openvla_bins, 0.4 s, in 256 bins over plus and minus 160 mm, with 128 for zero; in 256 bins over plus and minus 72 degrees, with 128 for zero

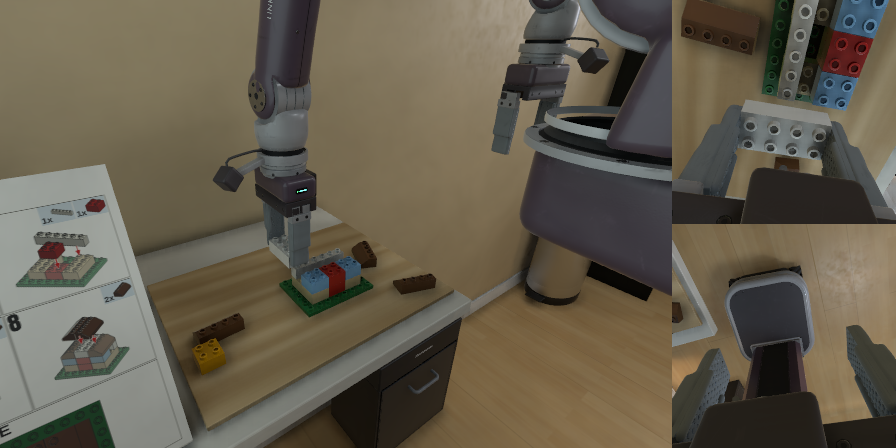R 318 -141 617, -1 89 45, 86 -22 45, 94. L -76 34 556, -2 89 45, 59 37 -72, 63. Base. Camera 379, 1 -89 -45

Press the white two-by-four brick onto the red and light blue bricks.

128 128 128 128 128 128 255 167 129 137 128 130 129 121 128 128 128
